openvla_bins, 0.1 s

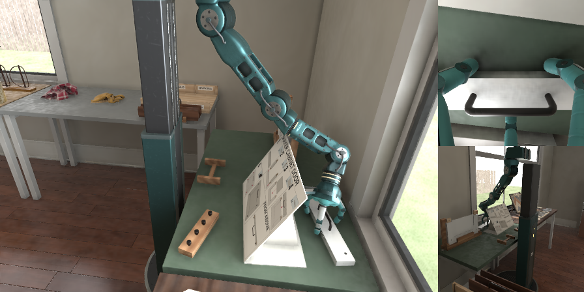R 359 261 1008, -3 88 47, 46 -41 79, 100, tips 0 -58 153, 50 29 153, -51 29 153. Base. Camera 712, 2 -88 -47

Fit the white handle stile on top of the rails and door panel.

128 128 128 128 128 128 173 128 128 128 128 128 128 128 128 128 128 128 128
